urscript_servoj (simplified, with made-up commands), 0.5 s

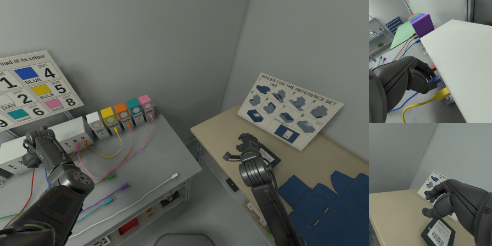R joints -11 20 -13 133 -24 -65 58, 464 -231 1016, 52 2 -85, 76 -48 45, 21, tips 13 22 104, 20 56 106, 5 57 105, -8 34 56, -18 33 50. L joints 36 18 49 56 -49 -69 83, 444 661 904, 23 15 -96, 54 -84 0, 6, tips 12 -30 104, 20 -50 105, 6 -49 104, -8 -36 47, -18 -35 43. Torso joints 844. Base. Head 0 48. Camera 129 1 1513, 67 0 -74, 0 -100 0
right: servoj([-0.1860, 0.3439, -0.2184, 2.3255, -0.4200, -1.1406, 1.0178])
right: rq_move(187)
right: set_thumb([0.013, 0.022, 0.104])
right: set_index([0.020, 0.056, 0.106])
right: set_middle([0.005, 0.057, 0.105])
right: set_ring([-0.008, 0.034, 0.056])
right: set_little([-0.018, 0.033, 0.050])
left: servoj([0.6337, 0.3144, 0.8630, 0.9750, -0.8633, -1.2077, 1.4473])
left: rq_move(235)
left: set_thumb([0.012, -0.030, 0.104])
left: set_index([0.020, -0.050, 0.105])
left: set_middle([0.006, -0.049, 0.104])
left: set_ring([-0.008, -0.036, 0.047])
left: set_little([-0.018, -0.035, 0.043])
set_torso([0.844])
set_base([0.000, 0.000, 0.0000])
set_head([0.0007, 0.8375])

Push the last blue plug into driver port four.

right: servoj([-0.1814, 0.3425, -0.2202, 2.3208, -0.4198, -1.1415, 1.0167])
right: set_thumb([0.013, 0.022, 0.105])
right: set_index([0.020, 0.057, 0.106])
right: set_little([-0.017, 0.033, 0.049])
left: servoj([0.6749, 0.3487, 0.8450, 0.8752, -0.8798, -1.1791, 1.4899])
left: rq_move(255)
left: set_thumb([0.019, -0.070, 0.078])
left: set_index([0.016, -0.029, 0.094])
left: set_middle([0.004, -0.027, 0.092])
left: set_ring([-0.009, -0.036, 0.047])
set_base([0.000, 0.000, -0.0002])
